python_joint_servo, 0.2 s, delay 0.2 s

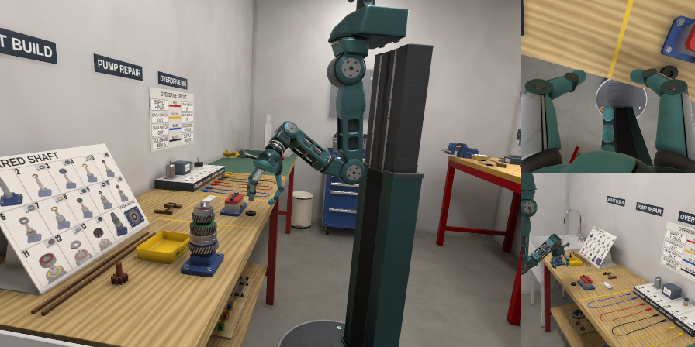R joints 6 -13 139 38 -87 126, 370 50 110, 28 5 -96, -54 -82 -20, 74, tips 0 -45 152, 39 23 153, -39 23 152. Torso joints 748. Base. Camera 526 1031 381, -16 -97 -19, -99 16 4
arm.servo_j([0.101, -0.234, 2.432, 0.665, -1.517, 2.205])
arm.gripper.move(0.074)
arm.move_thumb(0.000, -0.045, 0.152)
arm.move_index(0.039, 0.023, 0.153)
arm.move_middle(-0.039, 0.023, 0.152)
torso.move(0.748)
base.move(0.000, 0.000, 0.000)

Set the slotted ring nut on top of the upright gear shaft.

arm.servo_j([0.321, -0.230, 2.464, 0.704, -1.607, 2.156])
arm.move_index(0.040, 0.023, 0.152)
